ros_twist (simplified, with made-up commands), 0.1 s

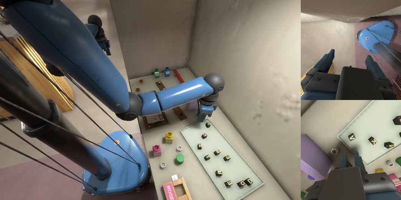R 477 -351 64, 0 0 -100, -68 -73 0, 23. L 300 329 143, 1 1 -100, -56 -83 -1, 94. Base. Camera 91 -536 629, 34 57 -75, 82 -57 -6

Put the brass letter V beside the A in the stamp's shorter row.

right_twist: {linear: {x: 0.088, y: -0.116, z: -0.003}, angular: {x: 0.00, y: -0.01, z: 0.82}}
right_gripper: {position: 0.023}
left_twist: {linear: {x: 0.000, y: 0.000, z: 0.000}, angular: {x: 0.00, y: 0.00, z: 0.00}}
left_gripper: {position: 0.094}
cmd_vel: {linear: {x: 0.000, y: 0.000}, angular: {z: 0.00}}
